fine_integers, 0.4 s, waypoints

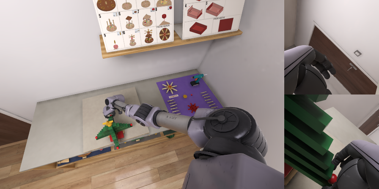R 597 -236 98, 0 0 -100, 67 74 0, 13, tips 15 24 124, 22 60 125, 5 45 63, -12 43 56, -28 40 51. L 477 294 444, 68 8 -72, -73 12 -67, 42, tips 15 -18 124, 23 -76 125, 5 -75 125, -13 -76 122, -34 -76 109. Base. Head -60 58. Camera 194 -60 994, 27 -47 -84, -87 -50 0
59658,-23559,9779,-11264,-29320,-33,1338,1481,2405,12444,2161,5998,12460,500,4488,6299,-1182,4333,5562,-2779,4038,5096,47714,29442,44424,-16594,18200,-5738,4234,1524,-1814,12417,2307,-7562,12524,500,-7534,12508,-1339,-7625,12177,-3424,-7648,10945,0,0,0,-10513,10059

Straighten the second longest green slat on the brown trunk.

59710,-23564,9876,-11546,-29248,-101,0,1630,3977,12086,2111,5451,12262,500,4495,6356,-1171,4337,5554,-2758,4046,5089,47794,29500,44487,-16584,18193,-5738,4225,1531,-1801,12418,2295,-7525,12520,500,-7477,12530,-1373,-7605,12175,-3441,-7628,10946,-14,14,1,-10509,10060
